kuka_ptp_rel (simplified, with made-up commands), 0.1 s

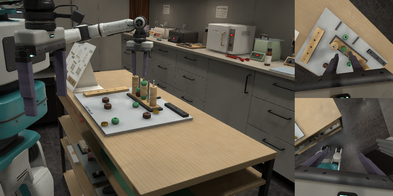R joints 130 52 -96 123 -56 97 -108, 318 -195 274, 0 0 -100, 0 -100 0, 128. L joints 72 88 -59 83 -92 102 -100, 374 596 158, 1 0 -100, 100 -9 1, 44. Torso joints 387. Base. Camera 655 -749 493, -16 93 -32, 98 18 3

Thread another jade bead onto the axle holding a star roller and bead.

R: PTP_REL {A1 -0.01, A2 -0.05, A3 -0.01, A4 -0.04, A5 -0.01, A6 0.00, A7 0.00}
L: PTP_REL {A1 0.15, A2 -0.51, A3 0.45, A4 2.01, A5 0.45, A6 1.09, A7 -1.12}
L: GRIP(44.1)
